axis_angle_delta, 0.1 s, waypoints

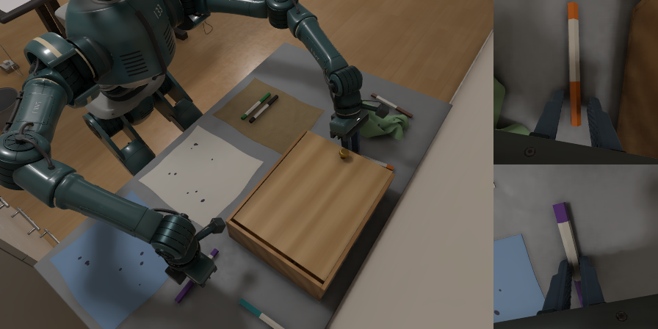R 567 -351 14, -1 0 -100, 100 4 -1, 12. L 687 157 17, 33 -11 -94, -10 -99 8, 30. Base. Camera 835 -440 739, -40 44 -80, 79 61 -6

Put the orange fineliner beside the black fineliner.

right position: 0.0 0.0 0.0; rotation: -0.09 0.12 -0.99 0.2; gripper: 0.9
left position: 0.0 0.0 0.0; rotation: 0.26 -0.35 0.90 0.6; gripper: 2.5
base: 0.0 0.0 0.0
